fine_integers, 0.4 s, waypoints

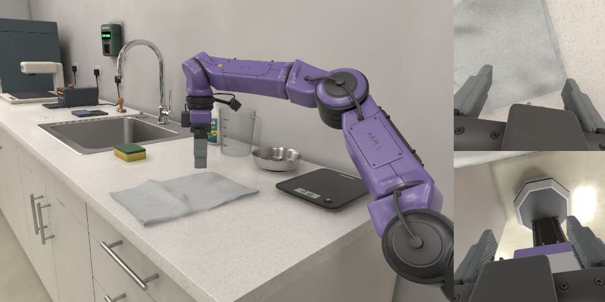R 352 63 1062, 0 0 -100, 0 -100 0, 94. L 76 780 978, -1 0 -100, 58 81 -1, 94. Camera -431 117 1238, 64 71 -28, 75 -66 3
35236,6308,106153,-31405,12,30,9400,7592,78011,97832,-9546,-29889,78,9400

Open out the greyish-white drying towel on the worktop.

35258,6290,106143,-31403,15,36,9400,13364,80753,97643,-1774,-31325,-4,9400
